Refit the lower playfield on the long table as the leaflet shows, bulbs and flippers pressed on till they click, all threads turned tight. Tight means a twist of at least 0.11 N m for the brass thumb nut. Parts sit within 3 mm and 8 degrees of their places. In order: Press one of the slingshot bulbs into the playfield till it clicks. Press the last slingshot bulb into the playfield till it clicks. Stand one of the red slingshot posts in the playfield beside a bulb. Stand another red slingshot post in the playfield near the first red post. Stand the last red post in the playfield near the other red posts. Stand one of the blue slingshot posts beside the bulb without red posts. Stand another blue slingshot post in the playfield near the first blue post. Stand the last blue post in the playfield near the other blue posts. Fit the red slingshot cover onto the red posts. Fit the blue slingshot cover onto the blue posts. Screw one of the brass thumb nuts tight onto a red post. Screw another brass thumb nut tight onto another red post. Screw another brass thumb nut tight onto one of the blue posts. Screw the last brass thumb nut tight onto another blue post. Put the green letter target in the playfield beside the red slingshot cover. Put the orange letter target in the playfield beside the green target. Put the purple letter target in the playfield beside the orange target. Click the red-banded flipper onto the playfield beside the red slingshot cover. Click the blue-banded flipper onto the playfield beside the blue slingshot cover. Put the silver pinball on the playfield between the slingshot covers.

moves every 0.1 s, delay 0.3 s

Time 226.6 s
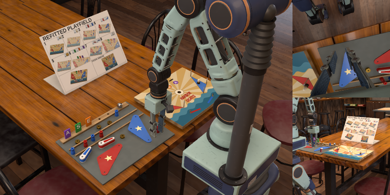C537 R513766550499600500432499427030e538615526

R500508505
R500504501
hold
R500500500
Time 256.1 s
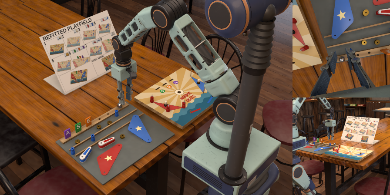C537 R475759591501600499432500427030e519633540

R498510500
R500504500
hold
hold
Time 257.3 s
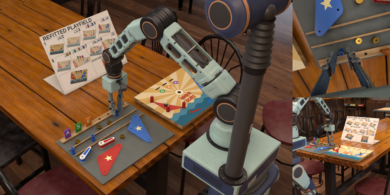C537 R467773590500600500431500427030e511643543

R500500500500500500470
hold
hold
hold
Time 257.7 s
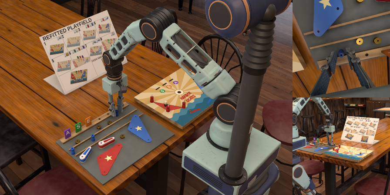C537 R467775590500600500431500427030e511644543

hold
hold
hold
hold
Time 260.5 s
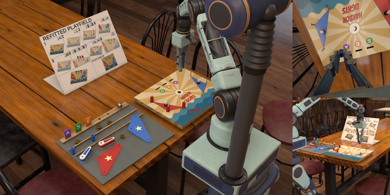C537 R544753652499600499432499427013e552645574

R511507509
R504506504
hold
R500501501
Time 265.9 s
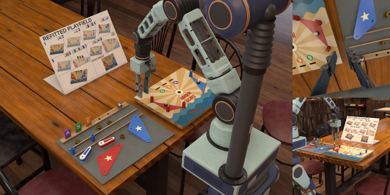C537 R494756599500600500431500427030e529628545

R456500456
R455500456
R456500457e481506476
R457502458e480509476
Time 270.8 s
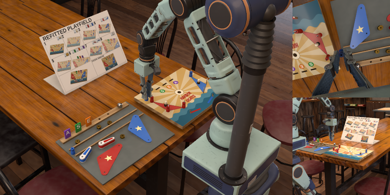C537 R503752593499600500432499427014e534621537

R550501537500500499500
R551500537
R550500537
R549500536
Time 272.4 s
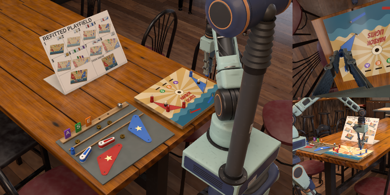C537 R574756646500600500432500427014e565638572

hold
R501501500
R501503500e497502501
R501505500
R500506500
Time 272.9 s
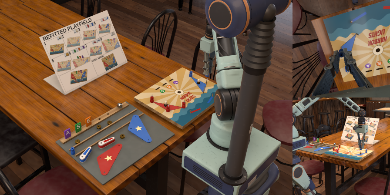C537 R574757646500600500432500427014e565639573

R500507500
R500508500
R500508500
R500508500
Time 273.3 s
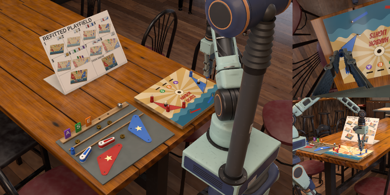C537 R574759646500600500432500427014e564640573

R500507500
R500506500
R500504500
hold
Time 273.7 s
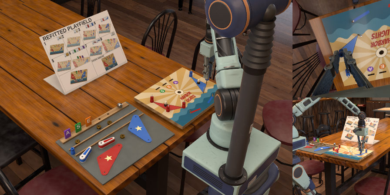C537 R574762646500600500432500427014e565642575

hold
hold
R500504500
R500508500
R500511500
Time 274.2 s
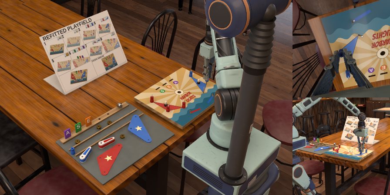C537 R574764646500600500432500427014e565643575

R500510500
R500508500
R500505500
hold
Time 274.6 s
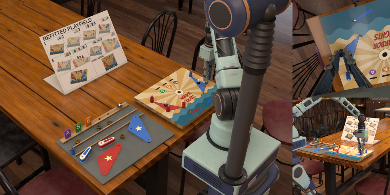C537 R574767646500600500432500427014e565644576

R500501500500500500516
hold
hold
hold
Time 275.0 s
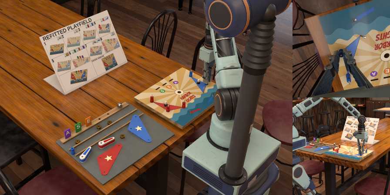C537 R574769646500600500432500427014e565645577

hold
hold
R500492500
R499484500
R498478499
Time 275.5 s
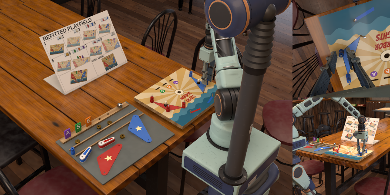C537 R574769646500600500432500427030e565646577

R494477495
R482481486
R468487476
R458493468
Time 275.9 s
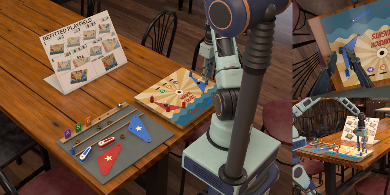C537 R574762645500600500432500427030e565642575

R453497463
R451499462
R450500462
R450500463
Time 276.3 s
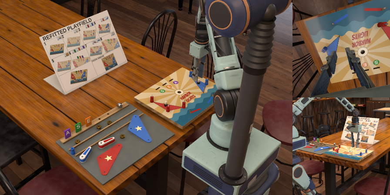C537 R559757634500600500432500427030e558633566

R450500462
R451499462e476491476
R451499463
R449500462
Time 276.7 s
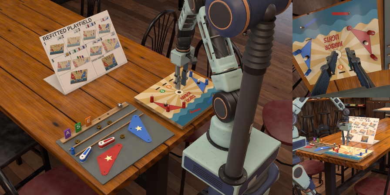C537 R537757616500600500432500427030e548626556

R451500462
R451500462
R450500462
R450500463
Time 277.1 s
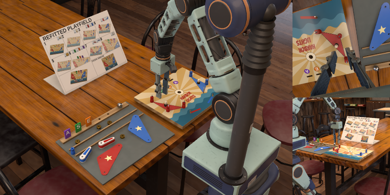C537 R515757599500600500432500427030e538622545

R451500463
R450500462500500501500
R450500462
R450500462
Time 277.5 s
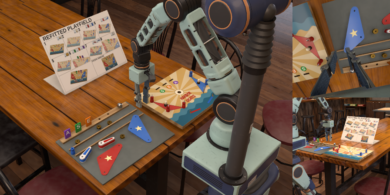C537 R493757582500600500432500427030e529622535

R449499462
R450499462
R450500462
R450500462e477516477
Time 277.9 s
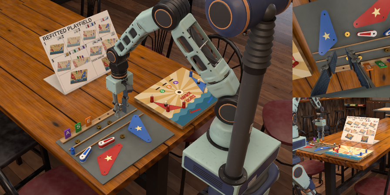C537 R471757565500600500432500427030e521624525

R451501463e477518478
R451503463
R455505466
R462511471
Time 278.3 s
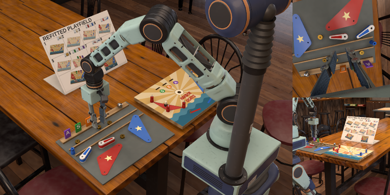C537 R449756547500600500432500427030e511630516

R470516477
R479520485
R488521492
R496516497
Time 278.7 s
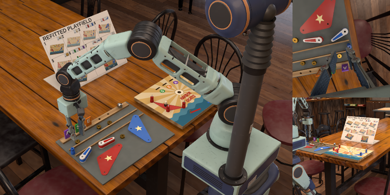C537 R431760533500600500432500427030e501640509

R499510499
R500504500
hold
hold
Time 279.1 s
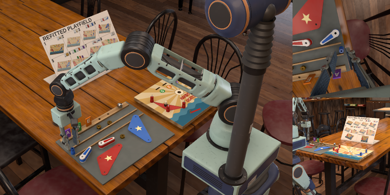C537 R427768529500600500432500427030e496648507

R501504500
R501509500
R500512500
R500512500
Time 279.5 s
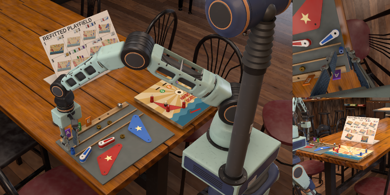C537 R427769529499600500432499427030e496648507

R500509500
R500506500
hold
hold
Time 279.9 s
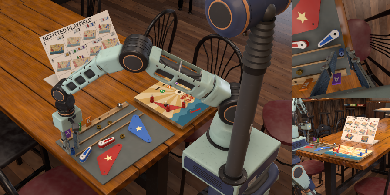C537 R427774529500600500432499427030e494650508

R500500499500500500470
hold
hold
hold
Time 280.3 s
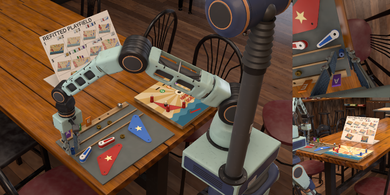C537 R427775529499600500432499427030e494651508

hold
hold
hold
hold
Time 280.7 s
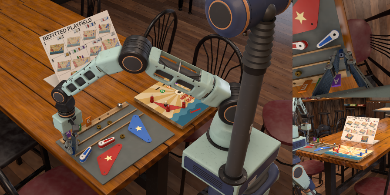C537 R427775529499600500432499427013e494651508

R500492500
R500482501
R502468502
R507457504
R521458513
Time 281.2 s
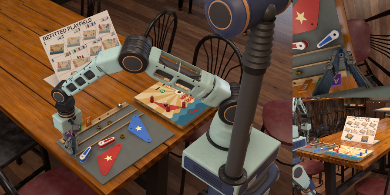C537 R427773529499600500432499427013e494651508

R535467523
R546481531
R552492535
R553499536
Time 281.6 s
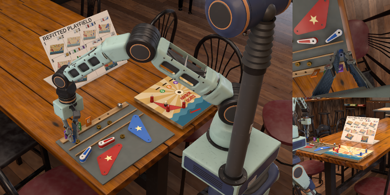C537 R431757532499600500432499427013e501639508

R554500536
R554500536
R554500536
R555501537e521489514
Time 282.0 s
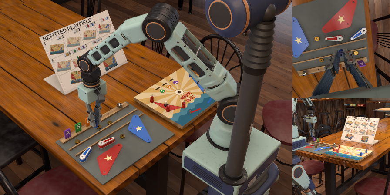C537 R453752547499600500432499427013e514627515

R555500537
R554500536
R554500536
R554501536
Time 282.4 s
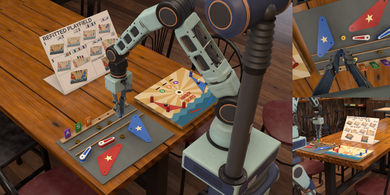C537 R477752564499600500432499427013e525621522

R554500536
R554500536
R553500536
R554501537
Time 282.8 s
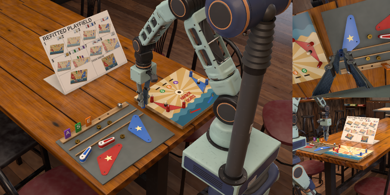C537 R500752580499600500432499427013e534618531

R554501536
R555500536
R554500536
R552500535
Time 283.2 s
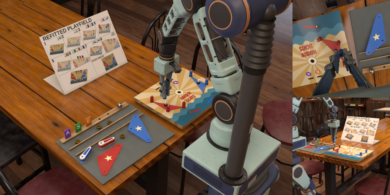C537 R524752596499600500432499427013e543618540

R550501534
R545502530e513512521
R539504526
R530505521
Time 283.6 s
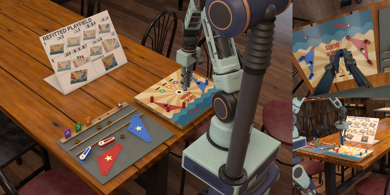C537 R548753613499600500432499427013e552621550

R522506515
R513507509
R506507504
hold
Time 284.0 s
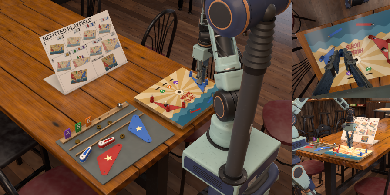C537 R565754625499600500432499427013e558626559

R500501500
hold
hold
R500502500
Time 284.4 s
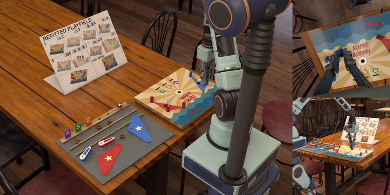C537 R569757627499600500432500427013e560628562

R501503499
R501504499
R500506500
R500507500
R500507500
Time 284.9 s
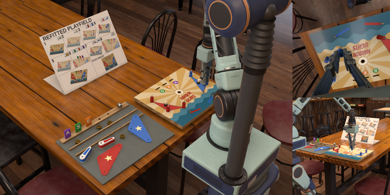C537 R569757627499600500432500427013e560628562

R500508500
R500508500
R500508500
R500507500
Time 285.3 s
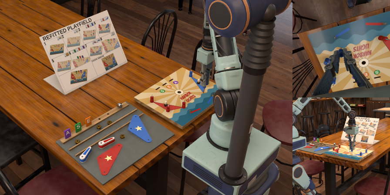C537 R569760627499600500432500427013e560630564

hold
hold
R501503500
R501500500
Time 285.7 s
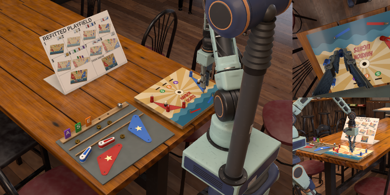C537 R569762627499600501432500427013e560631565

hold
R501501500
R500504501
R500505501
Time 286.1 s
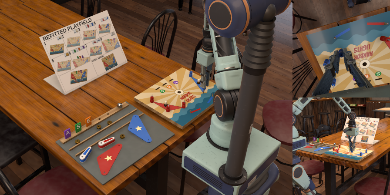C537 R569762627499600500432500427013e560631565

R500503500
hold
hold
hold
